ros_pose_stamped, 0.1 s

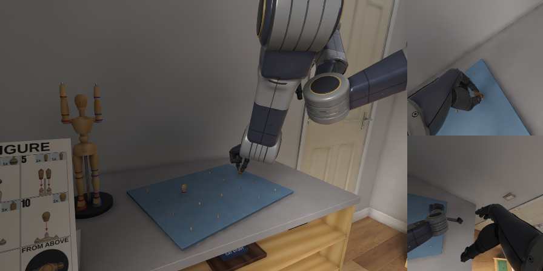R 507 -65 369, 0 0 -100, 100 0 0, 96, tips 15 -12 123, 21 106 124, 4 106 125, -13 107 122, -28 104 102. L 620 62 41, 0 0 -100, -88 -48 0, 0, tips 15 -37 124, 16 -56 125, 7 -44 67, -10 -40 60, -21 -40 54. Base. Camera -250 414 394, 95 -20 -22, -19 -98 4
right_pose: {position: {x: 0.5070, y: -0.0646, z: 0.3688}, orientation: {x: -0.707, y: -0.707, z: 0.001, w: 0.000}}
right_gripper: {position: 0.0960}
right_thumb: {thumb_x: 0.0149, thumb_y: -0.0120, thumb_z: 0.1231}
right_index: {index_x: 0.0211, index_y: 0.1056, index_z: 0.1242}
right_middle: {middle_x: 0.0039, middle_y: 0.1063, middle_z: 0.1253}
right_ring: {ring_x: -0.0126, ring_y: 0.1067, ring_z: 0.1216}
right_little: {little_x: -0.0282, little_y: 0.1043, little_z: 0.1022}
left_pose: {position: {x: 0.6195, y: 0.0624, z: 0.0406}, orientation: {x: -0.860, y: 0.511, z: 0.000, w: 0.000}}
left_gripper: {position: 0.0000}
left_thumb: {thumb_x: 0.0150, thumb_y: -0.0372, thumb_z: 0.1241}
left_index: {index_x: 0.0164, index_y: -0.0559, index_z: 0.1253}
left_middle: {middle_x: 0.0067, middle_y: -0.0440, middle_z: 0.0670}
left_ring: {ring_x: -0.0100, ring_y: -0.0403, ring_z: 0.0596}
left_little: {little_x: -0.0211, little_y: -0.0397, little_z: 0.0538}
base: {forward: 0.0000, left: 0.0000, turn_left: 0.000}

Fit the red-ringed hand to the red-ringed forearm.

right_pose: {position: {x: 0.5071, y: -0.0645, z: 0.3688}, orientation: {x: -0.707, y: -0.707, z: 0.001, w: 0.000}}
left_pose: {position: {x: 0.6192, y: 0.0626, z: 0.0447}, orientation: {x: -0.859, y: 0.511, z: 0.000, w: 0.000}}
left_thumb: {thumb_x: 0.0160, thumb_y: -0.0462, thumb_z: 0.1216}
left_index: {index_x: 0.0174, index_y: -0.0469, index_z: 0.1228}
left_middle: {middle_x: 0.0067, middle_y: -0.0440, middle_z: 0.0641}
left_ring: {ring_x: -0.0101, ring_y: -0.0410, ring_z: 0.0578}
left_little: {little_x: -0.0209, little_y: -0.0395, little_z: 0.0528}
base: {forward: 0.0001, left: 0.0001, turn_left: 0.000}
